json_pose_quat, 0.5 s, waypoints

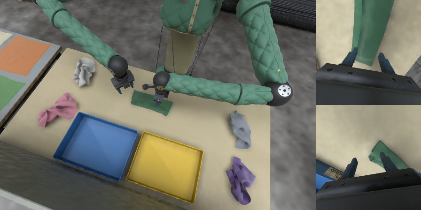R 641 -199 108, -1 0 -100, -79 61 0, 67. L 621 6 63, 0 0 -100, -100 2 0, 62. Base. Camera 988 84 847, -39 -9 -92, -31 95 4
{"right": {"position": [0.641, -0.199, 0.108], "rotation": [0.002, 0.439, -0.899, -0.001], "gripper": 0.067}, "left": {"position": [0.621, 0.006, 0.063], "rotation": [0.001, 0.700, -0.715, 0.001], "gripper": 0.062}, "base": [0.000, 0.000, 0.000]}

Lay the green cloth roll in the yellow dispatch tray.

{"right": {"position": [0.626, -0.147, 0.084], "rotation": [0.004, 0.579, -0.815, -0.001], "gripper": 0.073}, "left": {"position": [0.619, 0.016, 0.060], "rotation": [0.001, 0.700, -0.715, -0.001], "gripper": 0.071}}
